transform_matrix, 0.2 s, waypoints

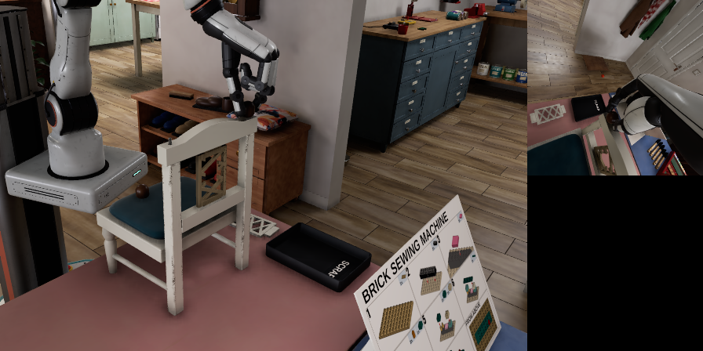R 635 -174 1146, 0 -1 -100, 92 39 0, 0, tips 2 53 177, 39 84 178, 10 63 98, -14 58 88, -31 58 79. Base. Camera 955 -1099 1460, -26 86 -44, 95 31 5
matrix: -0.390 0.921 0.003 0.635 0.921 0.390 -0.009 -0.174 -0.010 -0.001 -1.000 1.146; gripper: 0.000; thumb: 0.002 0.053 0.177; index: 0.039 0.084 0.178; middle: 0.010 0.063 0.098; ring: -0.014 0.058 0.088; little: -0.031 0.058 0.079
base: 0.000 0.000 0.000

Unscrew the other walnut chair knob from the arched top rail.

matrix: -0.388 0.922 0.003 0.635 0.922 0.388 -0.008 -0.175 -0.008 0.000 -1.000 1.146; gripper: 0.005; thumb: 0.003 0.048 0.177; index: 0.039 0.090 0.178; little: -0.030 0.058 0.079
